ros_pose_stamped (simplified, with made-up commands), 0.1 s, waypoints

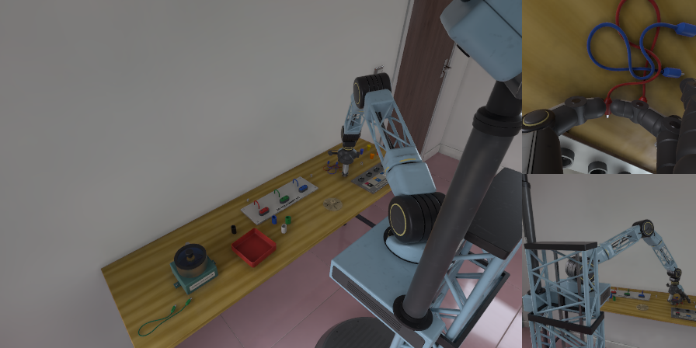R 689 -509 7, 9 -12 -99, 62 -77 15, 4, tips 0 -16 157, 30 103 173, 0 12 160, -30 102 173. Base. Camera -171 717 1051, 65 -48 -59, -62 -79 -5
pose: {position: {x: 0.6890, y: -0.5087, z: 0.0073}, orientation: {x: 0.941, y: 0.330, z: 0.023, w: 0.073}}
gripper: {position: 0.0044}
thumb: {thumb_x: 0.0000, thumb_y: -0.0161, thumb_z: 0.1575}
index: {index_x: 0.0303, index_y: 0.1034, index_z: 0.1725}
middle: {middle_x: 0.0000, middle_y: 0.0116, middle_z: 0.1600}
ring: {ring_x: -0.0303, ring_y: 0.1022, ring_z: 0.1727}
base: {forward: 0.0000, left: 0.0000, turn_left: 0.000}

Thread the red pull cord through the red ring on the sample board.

pose: {position: {x: 0.6897, y: -0.5089, z: 0.0072}, orientation: {x: 0.941, y: 0.330, z: 0.023, w: 0.073}}
gripper: {position: 0.0000}
thumb: {thumb_x: 0.0000, thumb_y: -0.0132, thumb_z: 0.1559}
index: {index_x: 0.0303, index_y: 0.1018, index_z: 0.1736}
middle: {middle_x: 0.0000, middle_y: 0.0074, middle_z: 0.1580}
ring: {ring_x: -0.0303, ring_y: 0.1006, ring_z: 0.1735}
base: {forward: 0.0000, left: 0.0000, turn_left: 0.001}
